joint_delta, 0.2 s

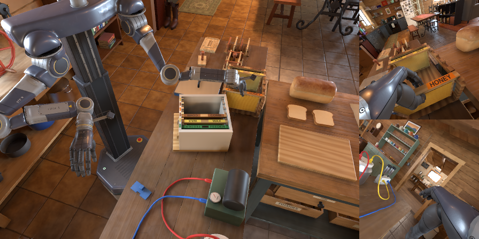R joints 75 71 -129 131 -19 -102 109, 410 -338 292, 44 -37 -82, 63 -52 57, 96, tips 15 -12 123, 21 106 124, 4 106 125, -13 107 122, -28 104 102. L joints 0 56 64 46 -86 -60 95, 565 544 155, 30 17 -94, 45 -89 -2, 17, tips 15 -30 124, 24 -62 125, 6 -62 125, -10 -40 64, -22 -39 58. Torso joints 702. Base. Camera 961 -433 1065, -44 48 -76, 74 67 -1

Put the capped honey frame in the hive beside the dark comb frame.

Rt500500500i500500500r500500500 L499500500503500499498484t503473490i498513496m499514494r500500497l501499498 B500500500
